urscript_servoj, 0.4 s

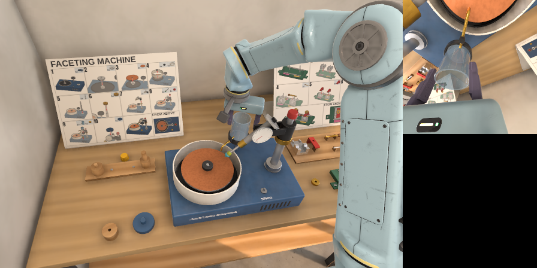R joints 96 28 20 101 -28 62 25, 129 -494 191, 0 0 -100, 91 -41 0, 63. Torso joints 477. Base. Camera 344 29 690, -16 -69 -71, -98 19 4
servoj([1.6786, 0.4939, 0.3408, 1.7571, -0.4934, 1.0841, 0.4444])
rq_move(32)
set_torso([0.477])
set_base([0.000, 0.000, 0.0000])

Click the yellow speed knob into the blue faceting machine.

servoj([1.6767, 0.4817, 0.3411, 1.7438, -0.4946, 1.1132, 0.4304])
set_base([0.000, 0.000, -0.0004])
